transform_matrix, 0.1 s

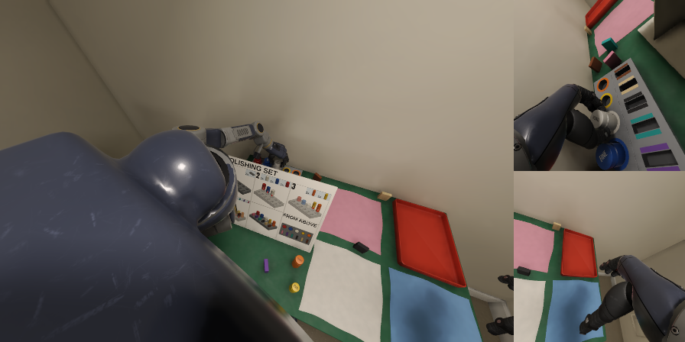R 461 -239 310, 0 0 -100, 100 0 0, 96, tips 15 -12 123, 21 106 124, 4 106 125, -13 107 122, -28 104 102. L 515 445 63, 10 7 -99, -67 75 -2, 27, tips 15 -25 124, 24 -68 126, 6 -67 125, -10 -43 56, -22 -42 51. Base. Head 52 52. Camera 80 60 737, 38 48 -79, 79 -62 0
right matrix: 0.000 1.000 -0.002 0.461 1.000 0.000 0.001 -0.239 0.001 -0.002 -1.000 0.310; gripper: 0.096; thumb: 0.015 -0.012 0.123; index: 0.021 0.106 0.124; middle: 0.004 0.106 0.125; ring: -0.013 0.107 0.122; little: -0.028 0.104 0.102
left matrix: -0.740 -0.665 0.103 0.515 -0.662 0.747 0.071 0.445 -0.124 -0.016 -0.992 0.063; gripper: 0.027; thumb: 0.015 -0.025 0.124; index: 0.024 -0.068 0.126; middle: 0.006 -0.067 0.125; ring: -0.010 -0.043 0.056; little: -0.022 -0.042 0.051
base: 0.000 0.000 0.000
head: 0.906 0.909

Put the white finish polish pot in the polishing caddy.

left gripper: 0.030; thumb: 0.015 -0.024 0.124; index: 0.024 -0.070 0.126; middle: 0.006 -0.070 0.125; little: -0.021 -0.042 0.051
